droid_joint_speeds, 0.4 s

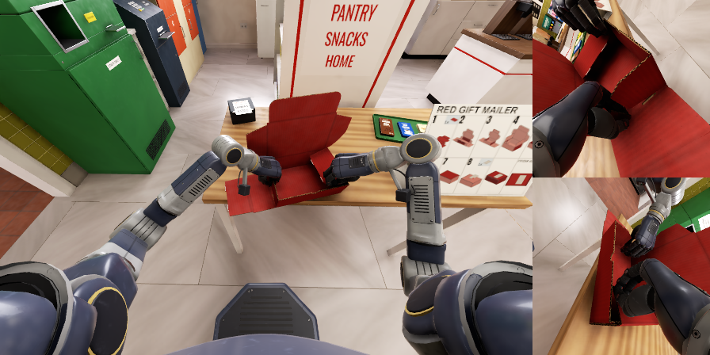R joints 56 41 -44 101 75 -101 -69, 455 -223 874, 27 6 -96, 10 99 9, 0, tips 20 51 117, 23 58 123, 6 49 119, -10 40 59, -21 40 54. L joints 24 49 -64 91 58 -72 -35, 492 -12 819, 20 1 -98, -16 99 -2, 0, tips 14 -39 124, 20 -53 125, 4 -52 125, -13 -52 121, -28 -51 109. Torso joints 490. Base. Head 0 52. Camera 107 0 1344, 61 0 -79, 0 -100 0

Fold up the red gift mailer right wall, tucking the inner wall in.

[0.00, 0.00, 0.00, -0.01, 0.00, 0.00, 0.00, 1.00, -0.011, -0.053, 0.031, 0.007, 0.026, 0.017, 0.003, 0.015, 0.017, 0.000, 0.000, 0.019, -0.001, -0.002, 0.015, 0.00, 0.00, 0.00, -0.01, 0.00, 0.00, 0.00, 1.00, 0.000, 0.000, 0.000, 0.000, 0.000, 0.000, 0.000, 0.000, 0.000, 0.000, 0.000, 0.000, 0.000, 0.000, 0.000, 0.000, -0.001, 0.000, -0.001, 0.00, 0.00]
